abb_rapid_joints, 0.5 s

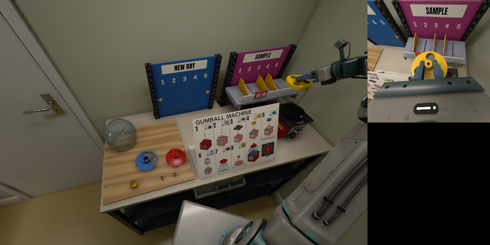R joints 33 39 12 68 43 60 94, 729 -163 364, 54 50 -67, 68 -73 0, 21. Torso joints 597. Base. Head 15 49. Camera -1 170 766, 64 18 -75, 27 -96 0
MoveAbsJ [33.3,39.0,11.8,68.5,42.9,60.2,94.2], vmax, fine, tool0;
g_MoveTo 20.9;
Set_torso [596.9];
Set_base [0.0,0.0,0.0];
Set_head [15.5,48.7];

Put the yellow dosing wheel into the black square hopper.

MoveAbsJ [33.8,40.7,11.5,65.7,42.8,61.3,94.3], vmax, fine, tool0;
g_MoveTo 0.1;
Set_head [15.4,48.7];
